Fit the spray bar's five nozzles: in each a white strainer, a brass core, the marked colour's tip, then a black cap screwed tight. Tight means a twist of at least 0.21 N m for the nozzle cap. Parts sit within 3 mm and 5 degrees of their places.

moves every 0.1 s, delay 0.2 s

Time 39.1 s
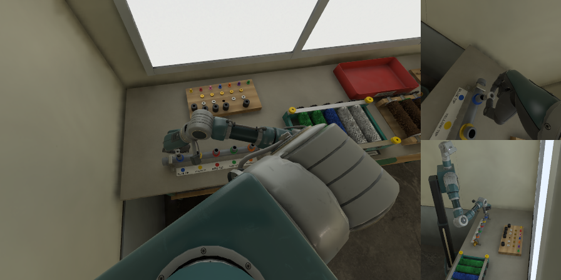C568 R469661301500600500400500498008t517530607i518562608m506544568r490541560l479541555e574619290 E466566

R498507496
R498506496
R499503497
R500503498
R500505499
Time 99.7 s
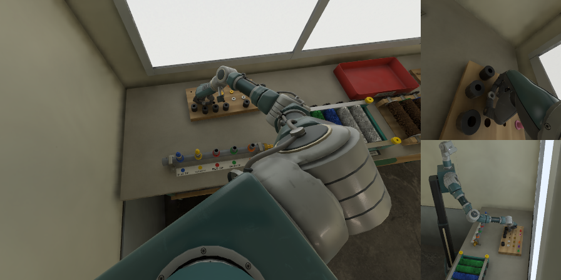C568 R493682376500600500401500511007t518531606i518561608m507544570r490540562l479539556e561608312 E466566

R500462498m500500497r500500497l500500498
R500461495m500500497l500500498
R502458487
R504458477m500501498r499501499l500501499
R507468464
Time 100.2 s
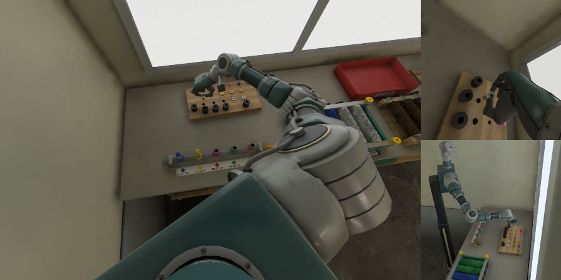C568 R494664374500600500401500511006t518531606i518561608m507544566r490540559l479540553e571602313 E466566

R509481454500499500500
R510490449r500501499l500501499
R510494447
R509495447e531472488
R509495448
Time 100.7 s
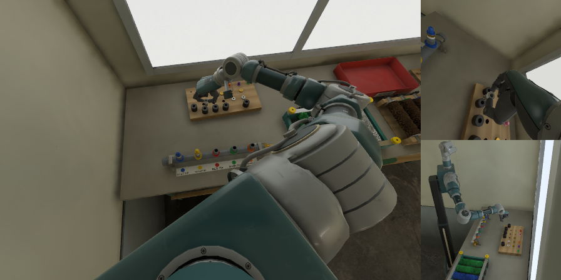C568 R499654351500600501401500510007t518531606i518561608m507545565r490541558l478541552e589591306 E466566

R510495448
R510495448
R510495448
R510496448
R509501449
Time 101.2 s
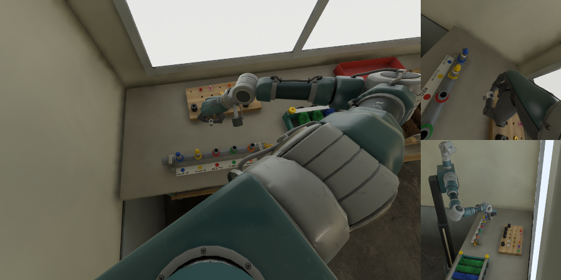C568 R505651322500600501401500511007t518531606i518561608m507545565r490542557l478541552e601573302 E466566

R508507453499499500500
R506518469
R503526486500500500500
R501524496
R500518498
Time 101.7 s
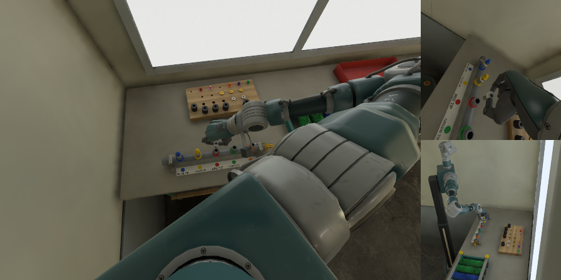C568 R508657306500600500401500511007t518531606i518561608m507545565r490542557l478541552e604570299 E466566

R499509499
R499503499
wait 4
R499500500
hold
hold
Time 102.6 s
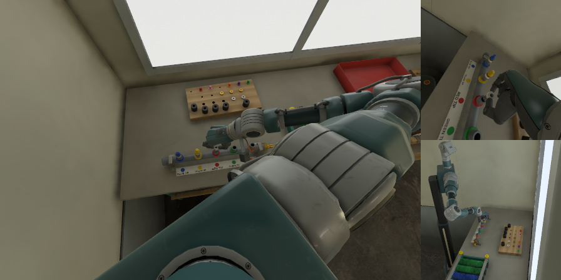C568 R508662306500600500401500511007t518531606i518561608m507545565r490542557l478541552e604575297 E466566

hold
R500503499499500500500
R501505500499500501500
R501504500499500501500
R501503499
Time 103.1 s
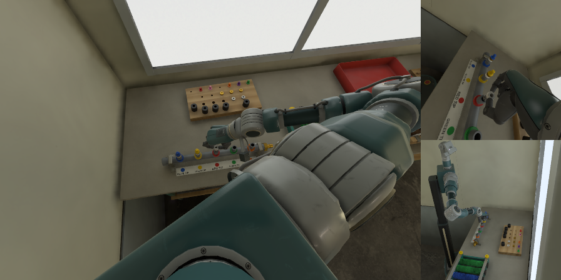C568 R508663306499600499401499511007t518531606i518561608m507545565r490542557l478541552e604575297 E466566

R500503498
R499505498
R499508498
R499509499t499502499r500501500
R500510499
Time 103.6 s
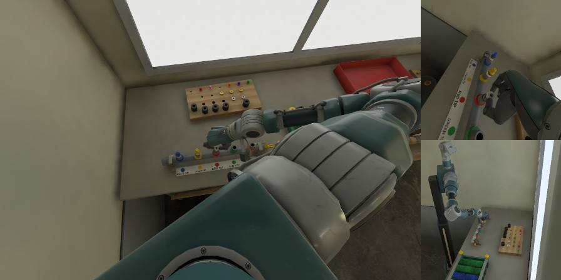C568 R508666306499600499401499510007t518531606i518561608m507545565r490542557l478541552e604577297 E466566

R500510499
R499508499
R500505499
hold
hold
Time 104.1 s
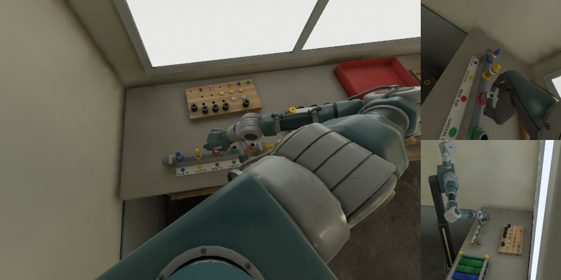C568 R508670306499600499401499510007t518531606i518562608m507545565r490542557l478541552e603581295 E466566

hold
hold
R500500498500501500500t500501499i500496498
Rt500501500i500499500
R499500499500501500500t500499500i500501500
Rt500498500
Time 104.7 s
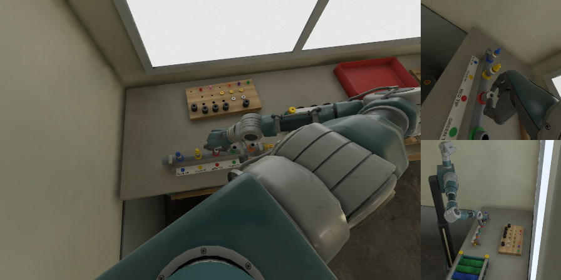C568 R509671306499600498401499511007t518531607i518562608m507545565r490542557l478541552e603581295 E466566

Rt500497500i500502500
Ri500502500
Rt499495501i499506500m500500502r500499501l500499501
R499497499t499495500i499506499m500499505r500500503l500499504
R499491498500499500500m500500506r500500504
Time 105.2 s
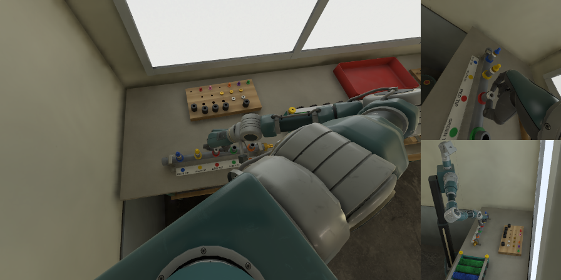C568 R508671306499600498401499512013t517527607i518565608m507545565r490542558l478541552e603581295 E466566

R500483498m500500506r500499503
R500473501i500501500m500500505r500500502l500500502
R500469507r500500502
R501476524500502500500r500500502l500500502
R503488542500504500500r500500502
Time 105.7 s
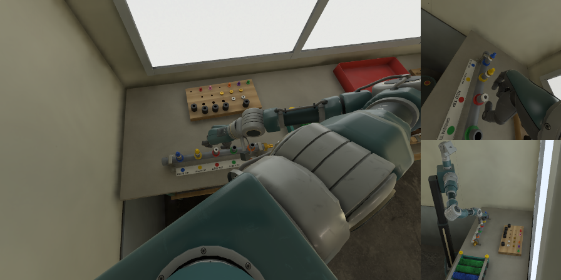C568 R509659309499600498401499511019t517523607i517570607m507544574r490542563l478540557e604571299 E466566

R505497552501505499500r500500502
R506502554501505499500r500500502
R505505553500505500500r500499501l501499501
R505505553500505500500r500499501
R505505552501505500500
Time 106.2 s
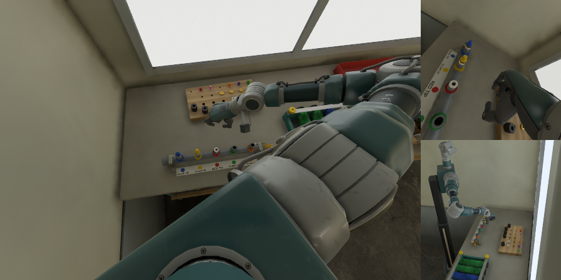C568 R512659334499600499402500519019t517523607i517570607m507544574r490541565l478540558e601571303 E466566

R505504552501505500500
R506504553501505500500l500500501
R506504553501505499500
R506505552501505499500
R505505552501505500500
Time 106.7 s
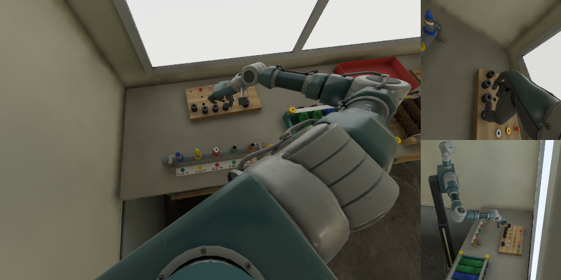C568 R515662363499600499404500527019t517523607i517570607m507544574r490540566l478539560e594585305 E466566

R506508552501505500500
R506513549501505499500
R504522537501504499500
R503529524
R502527511
